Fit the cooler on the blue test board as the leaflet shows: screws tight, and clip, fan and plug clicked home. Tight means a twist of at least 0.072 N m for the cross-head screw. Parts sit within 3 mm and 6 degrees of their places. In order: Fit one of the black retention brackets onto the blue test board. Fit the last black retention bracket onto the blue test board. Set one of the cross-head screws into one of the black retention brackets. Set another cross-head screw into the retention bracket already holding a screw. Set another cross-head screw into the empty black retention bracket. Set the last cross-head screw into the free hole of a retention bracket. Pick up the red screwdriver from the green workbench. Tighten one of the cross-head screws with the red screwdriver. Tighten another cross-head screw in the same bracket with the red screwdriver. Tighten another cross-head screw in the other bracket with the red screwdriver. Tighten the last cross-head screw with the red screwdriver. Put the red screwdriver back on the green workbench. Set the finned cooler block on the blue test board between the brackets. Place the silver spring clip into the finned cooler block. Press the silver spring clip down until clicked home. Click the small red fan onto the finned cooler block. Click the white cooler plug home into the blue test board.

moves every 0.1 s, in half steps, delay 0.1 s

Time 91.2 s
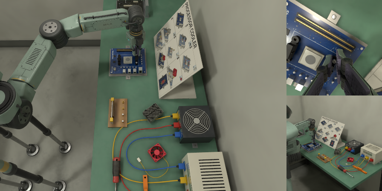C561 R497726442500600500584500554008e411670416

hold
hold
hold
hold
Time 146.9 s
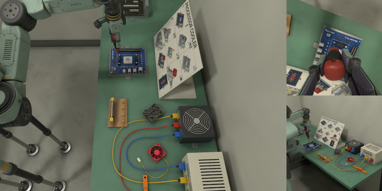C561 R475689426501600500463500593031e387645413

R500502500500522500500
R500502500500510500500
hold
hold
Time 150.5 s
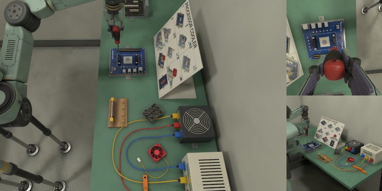C561 R475683434500600501400500498031e390646413

R501504516500382500500e507504502
R499506514500382500500
R499508514500384500500
R498506515500388500500
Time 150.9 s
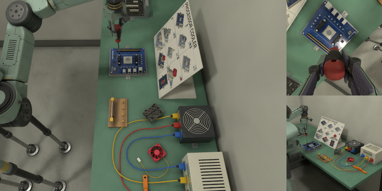C561 R475684437499600501435500424031e391646413

R499504511500410500500
R500504508500434500500
R501502504501464499500
hold
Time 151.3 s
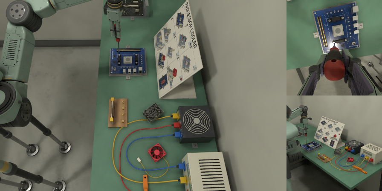C561 R475685439499600500488500401031e392645413

hold
hold
R497504500499496501500
R496510501499490501500
R499516501
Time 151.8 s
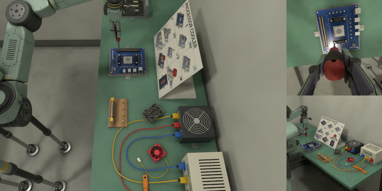C561 R475686439499600501491500400031e392645413

R499518501500504500500
R500512500500546500500
R499506499500588500500e497516506
R500504500500610500500
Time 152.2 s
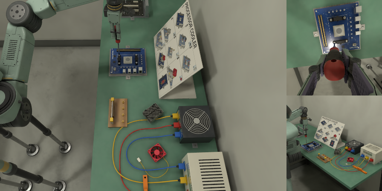C561 R475688439499600500482500402031e391647413

R500504500499616501500e500518506
R500504500499614501500
R500506500500614500500e501518507
R500504500500614500500
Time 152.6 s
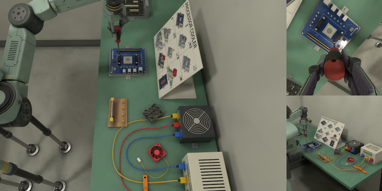C561 R475688439499600501417500444031e391651415

R500504500499616501500e498516504
R500504500499616501500
R500504500500616500500e497496500
R500504500500616500500e496494498
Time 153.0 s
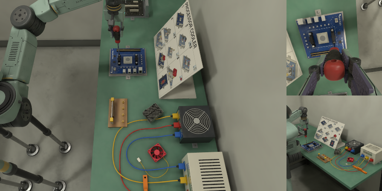C561 R475689439501600501402500522031e391654416

R500504500500618500500e497500500
R500504500499616501500
R500504500499614501500e503500500
R500502500500614500500e497490497
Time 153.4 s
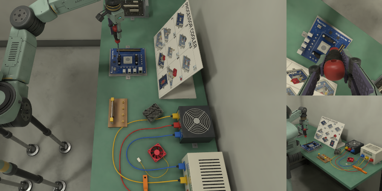C561 R474689440502600500450500587031e390654416

R500502500500614500500
R500504500500616500500e507514505
R500504500499616501500e504498499
R500504500500614500500e500488497
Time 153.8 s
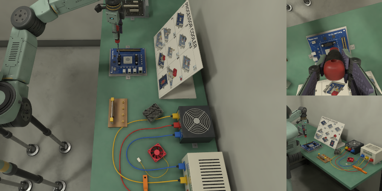C561 R474689440501600499530500595031e391655416

R500504500500616500500
R500504500500616500500e508508503
R500502500499616501500e503496497
R500502500500616500500e502488496
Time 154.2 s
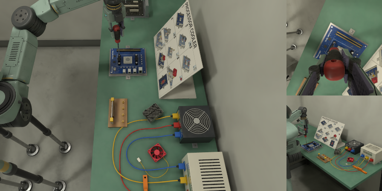C561 R474689440501600499590500543031e391654416

R500502500500614500500e501498499
R500504500500614500500
R500504500500614500500e507512505
R500504500501616501500
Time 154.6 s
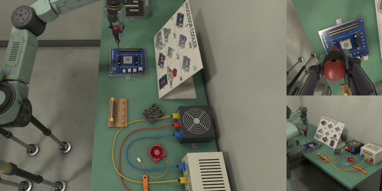C561 R474689440500600499593500463031e392654416

R500504500500606503500e507508502
R500504500500570503500
R500502500499526501500
hold
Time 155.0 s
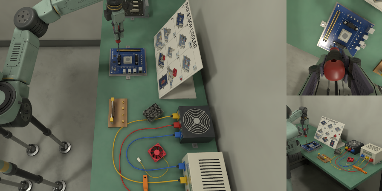C561 R475689439499600500547500412031e393656416

hold
R500496500
R500488500501492501500
R500486500500452500500
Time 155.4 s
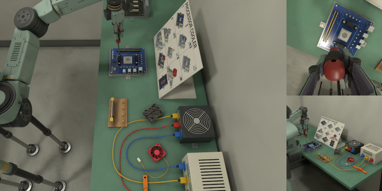C561 R475688440499600499546500411031e393656416

R499492499500406500500e500486497
R500498500500384500500e493484495
R500498500500380500500
R500500500500380500500e493484495
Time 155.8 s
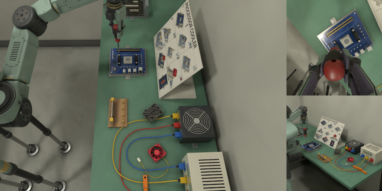C561 R475687440499600499590500457031e393653415

R500500500500380500500
R500498500500380500500e495480494
R500500500500378500500
R499500501500380500500e490478492
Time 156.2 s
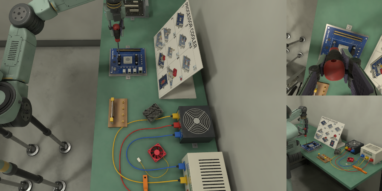C561 R474687440500600498591501540031e391650414

R499500499500378500500
R500498500500378500500e493474490
R500500500500380500500e500490497
R500498500500378500500
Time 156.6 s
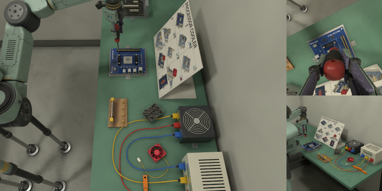C561 R474687440501600499528500596031e390646413

R500500500500378500500
R500500500500378500500e501504501
R500500500500380500500
R500500500500376500500
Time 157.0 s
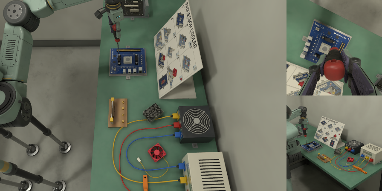C561 R474687440501600501445500583031e389645413

R500498500500380500500e504502502
R501498499500380500500
R500500500500378500500
R500500500500380500500e504502502
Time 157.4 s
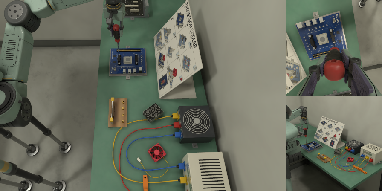C561 R475687439500600501401500512031e390646413

R500502500500384500500
R500508500500426500500
R500514500500478500500
R499512499500542500500
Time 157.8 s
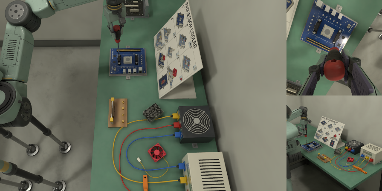C561 R474688439499600501414500450031e390646413

R500506500500592500500e498518507
R500504500499616501500e496508501
R500504500499624501500
R500504500500624500500e500516506
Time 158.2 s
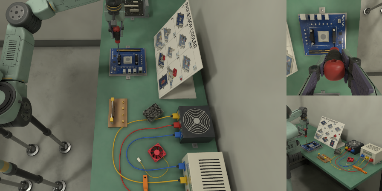C561 R475689439500600501400500510031e390648414

R500504500499624501500
R500504500499624501500e503518506
R500504500500624500500
R497504500500624500500e504518507
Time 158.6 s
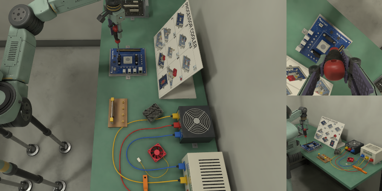C561 R475689439501600501444500583031e390652415

R499504501499622501500e504516504
R500504500499624501500e500494497
R500504500499624501500e503492497
R500504500500624500500
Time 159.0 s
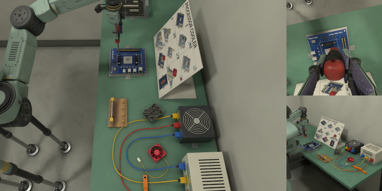C561 R475689439501600499527500596031e391654416

R500504500499624501500e507508502
R500504500499622501500e502490496
R497504500500622500500
R499504501500622500500e506508503
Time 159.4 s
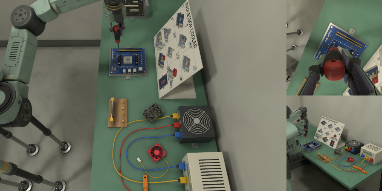C561 R475689439500600499591500541031e391653415

R500504500499622501500e506504500
R500504500499624501500e502488496
R500504500500622500500
R500504500500620500500e506508503
